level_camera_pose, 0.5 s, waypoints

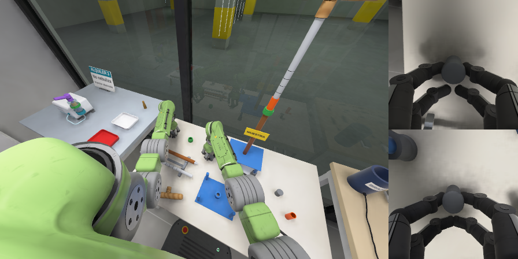R 100 733 422, 0 100 0, -88 0 -47, 15, tips 19 -15 144, 18 16 144, -18 5 140, -18 -5 140. L -159 734 593, 0 100 0, 96 0 -28, 20, tips 18 18 146, 18 -18 146, -18 -10 143, -18 10 143. Base. Camera 1459, 0 75 66, 100 0 0
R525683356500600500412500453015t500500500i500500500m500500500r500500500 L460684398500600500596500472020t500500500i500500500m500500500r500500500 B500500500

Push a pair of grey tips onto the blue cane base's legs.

R525673356500600500412500453000t500523489i500465481m500478488r500522488 L462671397500600500596500471000t500474487i500536481m500527485r500473485
